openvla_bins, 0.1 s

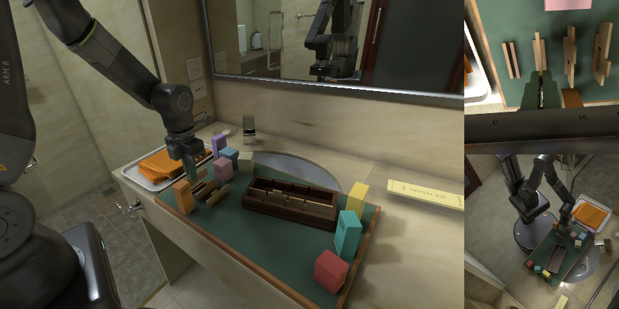R -117 60 659, 10 85 52, 75 28 -59, 3. Camera 463, -10 -85 -52

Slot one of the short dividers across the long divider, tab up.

132 114 118 128 142 137 1
